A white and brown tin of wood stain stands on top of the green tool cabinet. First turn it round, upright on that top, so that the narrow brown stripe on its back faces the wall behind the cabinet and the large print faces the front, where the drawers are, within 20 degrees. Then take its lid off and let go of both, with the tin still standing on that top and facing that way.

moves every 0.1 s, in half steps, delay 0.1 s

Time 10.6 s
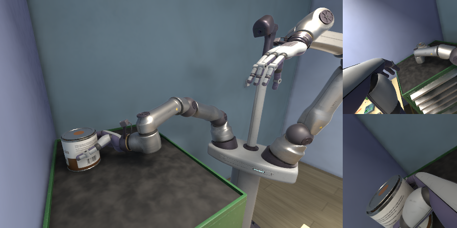C517 R420571374414523455453500589103t514489635i528609638m506606639r483607634 L576515381479598501584517552105t517520632i529377632m506376633r482376629

R549482496500486500500t505527504
R572486496500480500500
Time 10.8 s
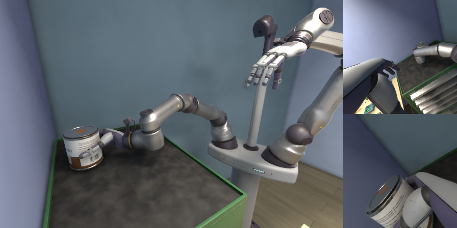C517 R423570374416523451450500587103t513489635i528609638m505606639r483607634 L576515381479598501584517552105t517520632i529377632m505376633r482376629

R582492497500476500500
R588494496500472500500t506527504i498479502
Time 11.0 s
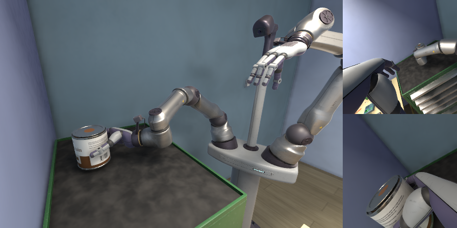C517 R432569373420522445443500582103t514489635i528609638m505606639r483607634 L576515381479598501584517552105t517520632i529377632m505376633r482376629

R588498496501470498500
R589496494501470498500
